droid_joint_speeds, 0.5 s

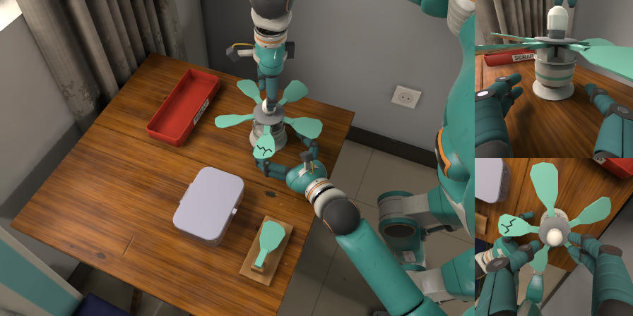R joints 103 68 -54 116 93 -100 152, 478 -172 793, 0 1 -100, 15 -99 -1, 42, tips 0 -30 146, 12 29 146, -12 29 146. L joints 37 15 -37 112 -154 24 -105, 449 -131 669, 55 -83 -13, -83 -55 0, 100, tips 0 59 145, 12 -58 147, -12 -58 147. Torso joints 282. Base. Camera 460 446 1451, 9 -56 -82, -99 -9 -4

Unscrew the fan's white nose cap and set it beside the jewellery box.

[-0.05, 0.00, -0.03, 0.02, -0.05, 0.05, 0.36, 0.67, 0.000, 0.000, 0.000, 0.000, 0.000, 0.000, 0.000, 0.000, 0.000, 0.06, -0.16, 0.06, -0.11, 0.05, 0.07, -0.13, 0.28, 0.000, -0.010, -0.001, 0.000, 0.009, 0.000, 0.000, 0.009, 0.000, -0.001, 0.000, 0.000, 0.000]
